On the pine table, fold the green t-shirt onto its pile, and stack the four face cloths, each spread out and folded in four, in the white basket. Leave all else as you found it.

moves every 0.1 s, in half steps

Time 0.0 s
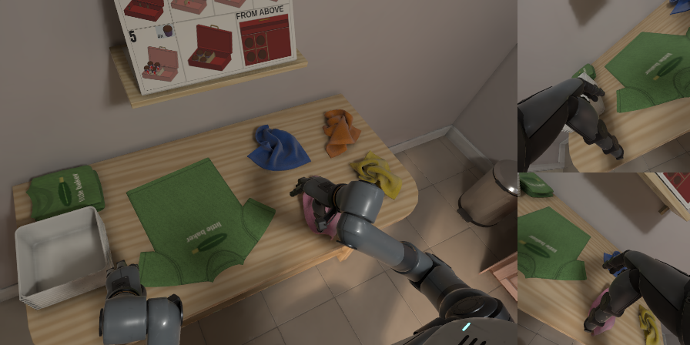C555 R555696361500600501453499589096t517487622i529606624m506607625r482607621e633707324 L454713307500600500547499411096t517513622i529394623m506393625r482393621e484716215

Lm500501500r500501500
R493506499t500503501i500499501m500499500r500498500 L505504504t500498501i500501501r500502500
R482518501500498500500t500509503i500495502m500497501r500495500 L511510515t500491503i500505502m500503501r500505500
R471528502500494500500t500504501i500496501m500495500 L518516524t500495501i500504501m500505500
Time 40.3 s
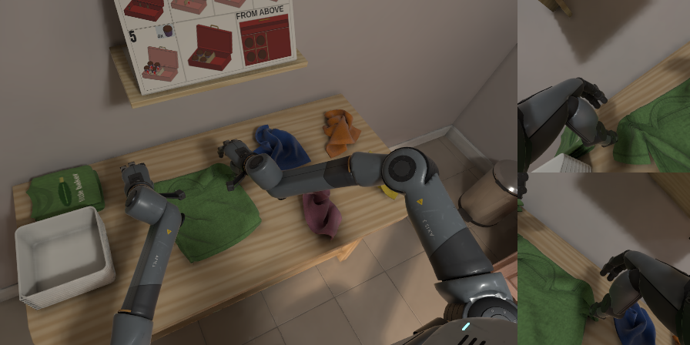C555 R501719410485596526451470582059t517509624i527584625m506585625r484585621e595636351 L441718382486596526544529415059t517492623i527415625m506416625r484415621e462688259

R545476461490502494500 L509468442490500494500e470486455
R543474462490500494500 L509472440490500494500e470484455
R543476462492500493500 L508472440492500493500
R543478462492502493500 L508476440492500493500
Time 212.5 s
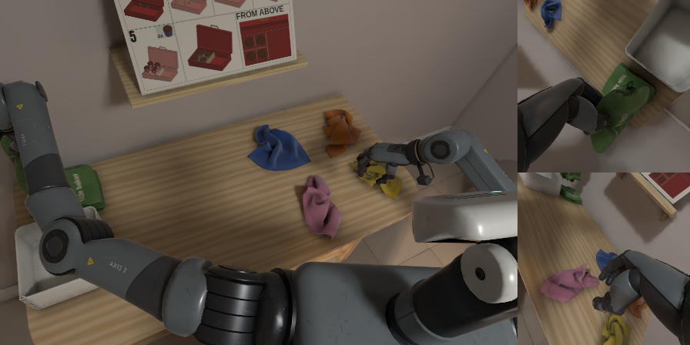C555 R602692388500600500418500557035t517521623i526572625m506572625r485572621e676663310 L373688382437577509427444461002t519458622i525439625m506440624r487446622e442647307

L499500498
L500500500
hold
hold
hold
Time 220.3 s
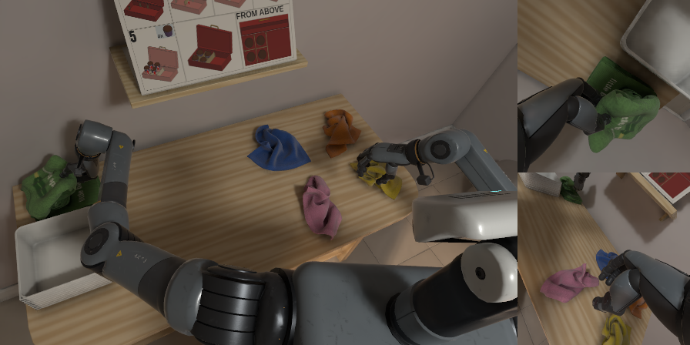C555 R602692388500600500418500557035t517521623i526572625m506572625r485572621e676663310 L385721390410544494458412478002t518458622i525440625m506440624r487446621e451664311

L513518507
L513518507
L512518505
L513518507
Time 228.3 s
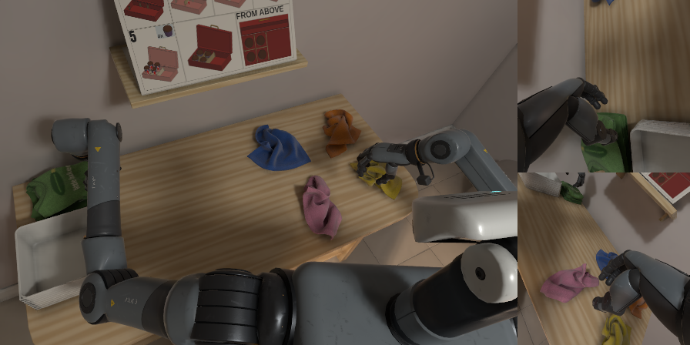C555 R602692388500600500418500557035t517521623i526572625m506572625r485572621e676663310 L414708379466591475459462417056t517490624i527417625m506417625r484416621e452675294

L478490478510474490500t500507500i501493500m500493500r499493500
L478492481511474491500t500503500i500497500m500497500r500497500
L476494482509476492500t500508500i501492500m500492500r499492500
L474496483509476492500t500511500i501489500m500489500r499489500
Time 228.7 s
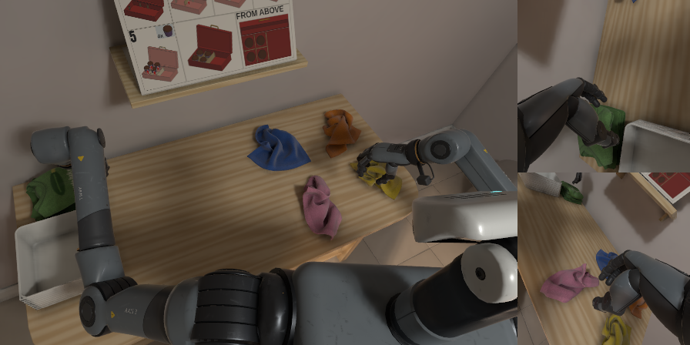C555 R602692388500600500418500557035t517521623i526572625m506572625r485572621e676663310 L409707374478595477474471408069t517496624i527410625m506410625r484410621e452676290

L473500485510474494500t500516498i501486499m500485499r499485500
L472504486510474494500t500513497i501489498m500487499r499490500
L470508487510474494500t500508498i501493498r499493500
L468510488510470494500m500496500r500496500
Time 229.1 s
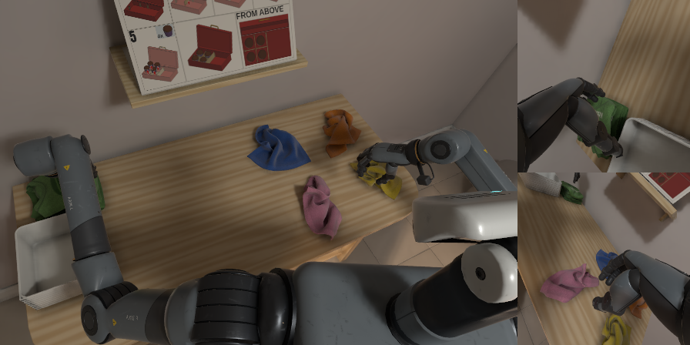C555 R602692388500600500418500557035t517521623i526572625m506572625r485572621e676663310 L403708372487597481492480402096t517512622i529396624m506394624r482396621e453678288

L464514488512470493500
L461516488513470495500
L463518487511470496500
L464518488511470496500
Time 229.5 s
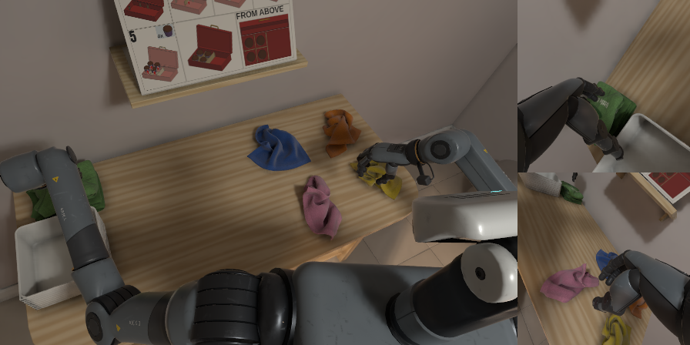C555 R602692388500600500418500557035t517521623i526572625m506572625r485572621e676663310 L395711369495599488514488402096t517513622i529394623m506393624r482393621e455680287

L465516490511472496500
L467518491512474498500
L471516493511476499500
L474514491509478500500
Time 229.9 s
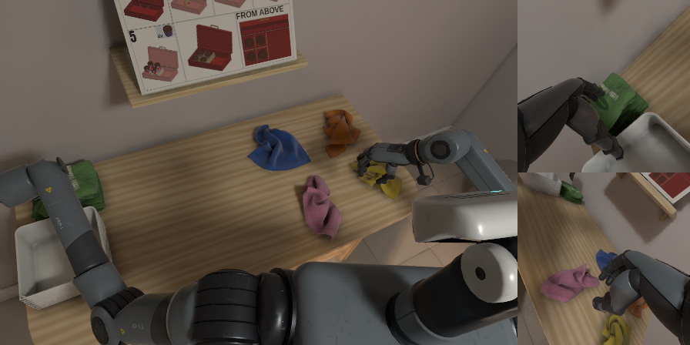C555 R602692388500600500418500557035t517521623i526572625m506572625r485572621e676663310 L388715368499600496533496406096t517513622i529394623m506393624r482393621e457682286

L481510495507484501500
L485510494504488500500
hold
L497500499
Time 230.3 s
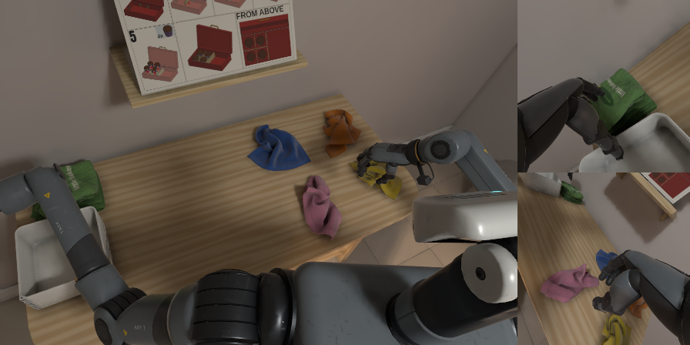C555 R602692388500600500418500557035t517521623i526572625m506572625r485572621e676663310 L385717367500600499542499409096t517513622i529394623m506393624r482393621e458683286

hold
hold
L500500500t501500500i500501501
Lt518491502i501494498m500497500
Lt548462498i502481490m500485497r499493497
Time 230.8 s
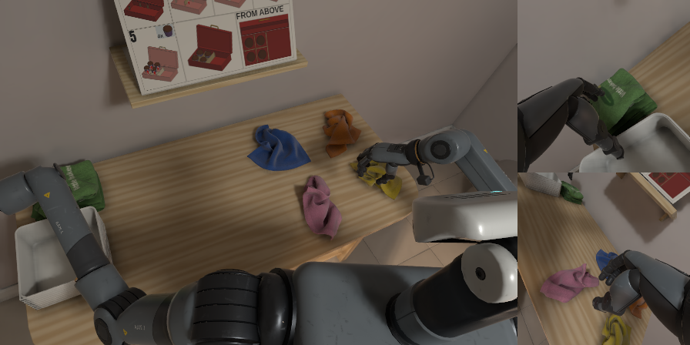C555 R602692388500600500418500557035t517521623i526572625m506572625r485572621e676663310 L385717367500600499542499409096t520511622i529393623m506392624r482393621e458683286

Lt559432480i503473483m500473492r498484494
Lt539411461i504467473m500466484r497471483
Lt498416454i502480482m500474484r497470479
Lr498481484
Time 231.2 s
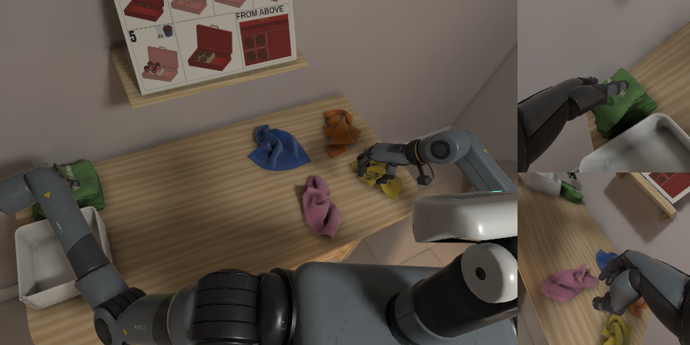C555 R602692388500600500418500557035t517521623i526572625m506572625r485572621e676663310 L385717367500600499542499409047t581422588i533359600m506357611r479365607e458683286

Li500498497m500492492r499491490
L499500498t489493497m500495495
Lt494497499r500498498
L499504498500498500500m500498498
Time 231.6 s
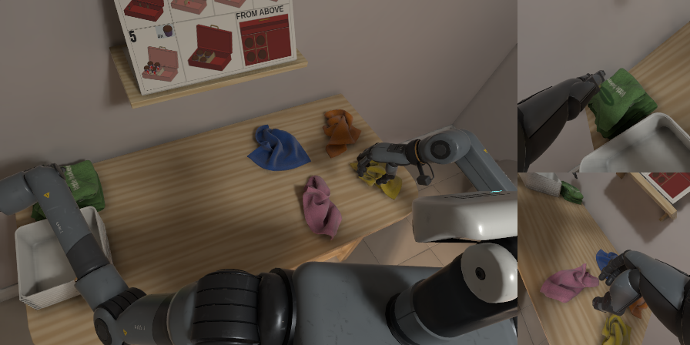C555 R602692388500600500418500557035t517521623i526572625m506572625r485572621e676663310 L385717367500600499542499409028t559398574i533358597m506349603r478356597e458683286

L500508500t499499500m500498499
L501510502
L501510502
L500512500m500500499
